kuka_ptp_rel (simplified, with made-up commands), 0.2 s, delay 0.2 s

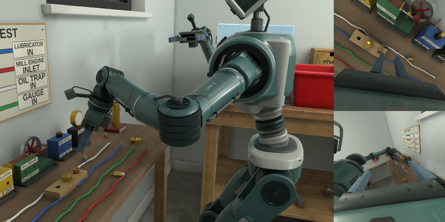R joints 24 42 24 128 -54 80 -16, 323 -201 366, 17 98 -7, 98 -17 -10, 110. L joints 45 71 -44 117 -121 87 60, 460 373 90, 37 14 -92, 36 -93 0, 30. Torso joints 386. Base. Camera -18 1129 438, 28 -92 -27, -95 -30 2

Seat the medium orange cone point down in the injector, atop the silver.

L: PTP_REL {A1 -0.62, A2 0.68, A3 -0.10, A4 -0.84, A5 0.39, A6 -1.18, A7 -0.54}
